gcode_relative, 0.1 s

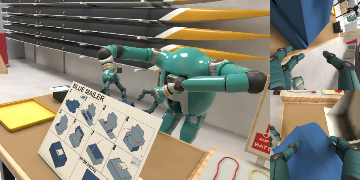R 654 3 171, 13 62 -77, 99 -1 16, 80, tips 0 -49 146, 12 48 147, -12 47 147. L 473 3 112, 29 -73 -62, -22 -68 70, 65, tips 0 30 146, 12 -68 144, -12 -37 148. Base. Camera 1180 576 465, -71 -64 -29, -68 72 10

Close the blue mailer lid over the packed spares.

T1 G91 G1 X0.0 Y0.0 Z0.0 A0.0 B0.0 C0.0 S79.8
T2 G91 G1 X-6.7 Y11.3 Z6.3 A0.0 B0.0 C0.0 S47.4
T2 M100 (index) 0.0 11.3 0.5
